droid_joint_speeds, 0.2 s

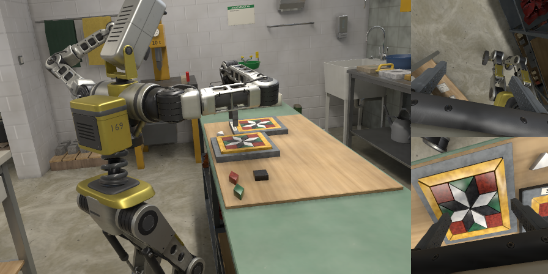R joints 91 41 -80 103 -88 100 -72, 439 -158 993, 1 0 -100, 72 70 1, 105. L joints 170 71 -129 114 -54 115 -138, 282 339 1179, 0 0 -100, 0 -100 0, 110. Torso joints 392. Base. Camera -665 -974 1368, 71 63 -31, 64 -76 -8

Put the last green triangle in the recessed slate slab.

[0.41, 0.09, 0.05, 0.30, 0.47, 0.23, 0.30, 0.00, 0.01, 0.00, 0.00, -0.01, 0.01, 0.01, 0.00, 0.00, -0.003, 0.000, 0.000, 0.00]
